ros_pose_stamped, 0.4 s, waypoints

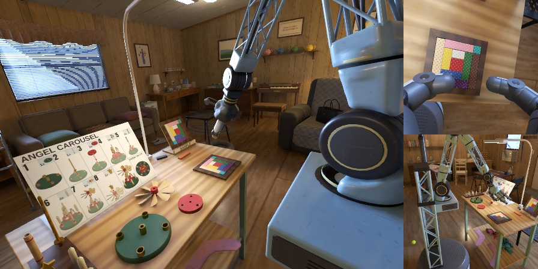R 565 -182 199, 44 -15 -88, 20 -94 27, 41, tips 0 -33 158, 30 122 159, 0 31 160, -30 125 157. Base. Camera 91 484 493, 62 -71 -35, -77 -64 -7
pose: {position: {x: 0.5654, y: -0.1818, z: 0.1990}, orientation: {x: 0.962, y: 0.131, z: 0.214, w: 0.109}}
gripper: {position: 0.0407}
thumb: {thumb_x: 0.0000, thumb_y: -0.0331, thumb_z: 0.1577}
index: {index_x: 0.0303, index_y: 0.1224, index_z: 0.1591}
middle: {middle_x: 0.0000, middle_y: 0.0309, middle_z: 0.1601}
ring: {ring_x: -0.0303, ring_y: 0.1249, ring_z: 0.1567}
base: {forward: 0.0000, left: 0.0000, turn_left: 0.000}

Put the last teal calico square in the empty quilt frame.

finished: true
